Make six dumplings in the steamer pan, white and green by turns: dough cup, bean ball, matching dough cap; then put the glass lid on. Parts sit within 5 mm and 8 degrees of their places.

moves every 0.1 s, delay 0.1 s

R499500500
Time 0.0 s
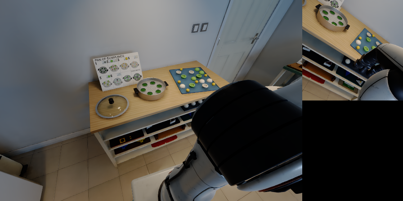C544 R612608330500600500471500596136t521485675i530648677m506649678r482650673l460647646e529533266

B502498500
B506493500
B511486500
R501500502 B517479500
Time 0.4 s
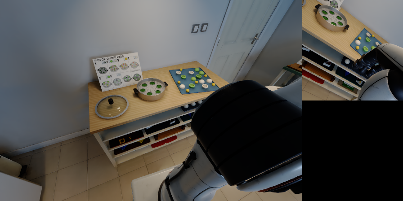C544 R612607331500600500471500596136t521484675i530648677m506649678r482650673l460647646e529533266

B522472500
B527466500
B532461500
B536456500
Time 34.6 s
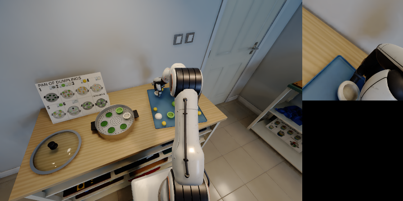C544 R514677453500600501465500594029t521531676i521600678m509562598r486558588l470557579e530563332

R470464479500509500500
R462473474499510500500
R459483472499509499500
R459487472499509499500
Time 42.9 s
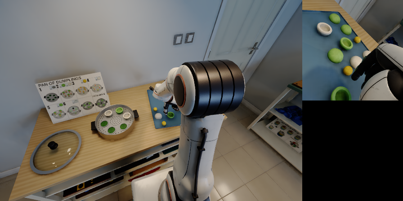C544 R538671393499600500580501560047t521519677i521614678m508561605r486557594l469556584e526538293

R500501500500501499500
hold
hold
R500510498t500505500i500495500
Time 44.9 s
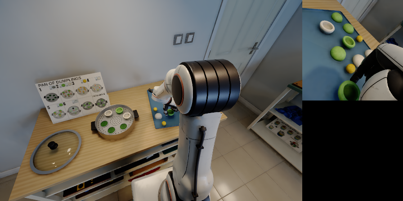C544 R535671392500600500578500563030t521530677i521602678m509562597r486558587l470557578e525538293

R457474491500486500500
R451483491499485500500
R448488490499484501500
R447492489499484501500
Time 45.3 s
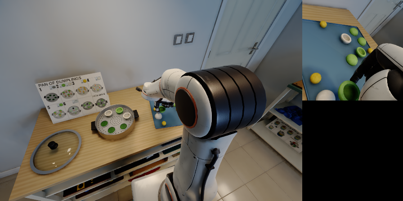C544 R516660389501600501563499578030t522531677i521602678m509562597r486558586l470557578e525535281

R448494489499485501500
R448497490499485502500
R447498491500484502500
R447499490500484501500
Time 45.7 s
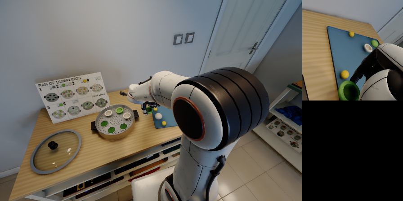C544 R493658384501600501544499590029t522531677i521602678m509562597r486558586l470557578e524534277

R447500489499485501500
R448501490499485502500
R447500490499484502500
R446500489499484502500
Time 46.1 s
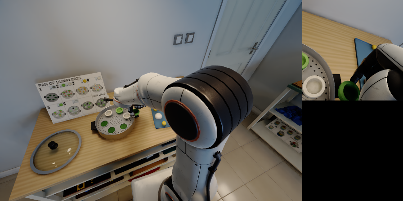C544 R470658380501600501522499598029t522531677i521601677m509562597r486558586l470557578e521535279

R446500489500484501500
R447501490500484501500
R447501490499485502500
R447501490499485502500
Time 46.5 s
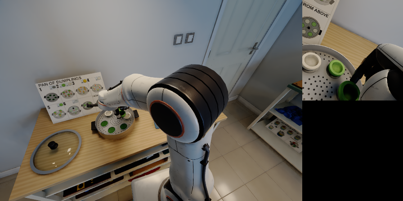C544 R448658375502600501499499600029t522531677i521601677m509562597r486558586l470557578e515536281

R448502490500484501500
R451504490500484501500
R457505491500485502500
R467507493500488502500t499503499
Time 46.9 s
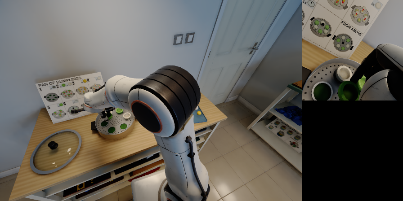C544 R426660371502600501477500597029t522531677i521601677m509562597r486558586l470557578e507539285

R479508496500491502500
R490505498
R497501499
hold
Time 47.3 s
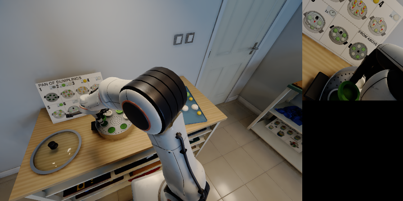C544 R417662370501600501466499594028t521532676i521601677m509562597r486558586l470557578e502541287

hold
R502510499
R503520499
R502523499
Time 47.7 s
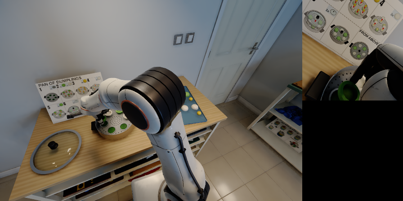C544 R418666369500600501466499594028t521532676i521601677m509562597r486558586l470557578e502541288

R501518500
R502513499
R502507499
R501503499
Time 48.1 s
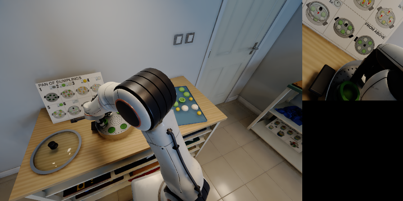C544 R418673369500600500466500594028t521532676i521601677m509562597r486558586l470557578e498543291

R501500500
hold
Rt501503500
Rt501502500i500498500
Rt500501500i500499500
Rt500499500i500501500
Rt500498500i500502500
Rt500498500i500502500
Rt500497500i500503500
